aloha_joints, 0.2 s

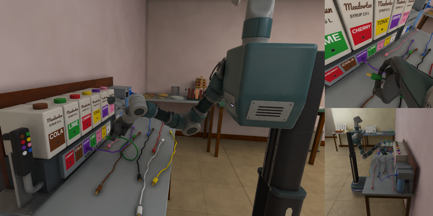R joints 25 25 -34 112 0 -100 106, 561 -132 955, 37 30 -88, 45 -89 -11, 4, tips 18 33 107, 20 58 107, 6 46 62, -10 44 55, -22 42 50. Torso joints 781. Base. Camera 260 577 1290, 10 -97 -23, -99 -11 3
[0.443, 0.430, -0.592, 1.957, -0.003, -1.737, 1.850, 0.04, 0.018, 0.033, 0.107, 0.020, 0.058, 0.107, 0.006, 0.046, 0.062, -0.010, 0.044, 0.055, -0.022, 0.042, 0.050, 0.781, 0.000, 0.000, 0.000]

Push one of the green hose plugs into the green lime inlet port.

[0.450, 0.401, -0.557, 1.861, -0.054, -1.759, 1.923, 0.00, 0.019, 0.042, 0.102, 0.021, 0.049, 0.102, 0.006, 0.046, 0.062, -0.010, 0.044, 0.055, -0.021, 0.042, 0.050, 0.781, 0.000, 0.000, 0.000]
